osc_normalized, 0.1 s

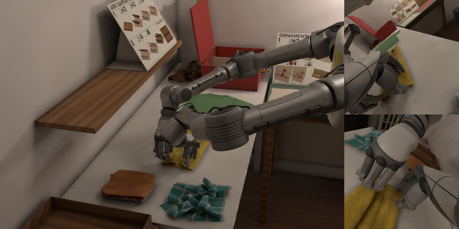R 704 83 46, -2 -4 -100, 9 100 -4, 37, tips 14 24 134, 25 77 135, 7 77 135, -11 78 131. L 611 101 40, -1 -11 -99, 6 99 -11, 38, tips 14 -24 134, 25 -78 135, 6 -77 135, -11 -78 131. Base. Camera 264 1345 888, 28 -85 -45, -95 -30 -4

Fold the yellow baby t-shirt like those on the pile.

[0.001, 0.011, -0.006, 0.000, 0.000, 0.000, 0.28, 0.000, 0.000, 0.000, 0.000, 0.000, 0.000, 0.000, 0.000, 0.000, 0.000, 0.000, 0.000, 0.000, -0.005, -0.008, 0.000, 0.000, 0.000, 0.27, 0.000, 0.000, 0.000, 0.000, 0.000, 0.000, 0.000, 0.000, 0.000, 0.000, 0.000, 0.000, 0.000, 0.000, 0.000]
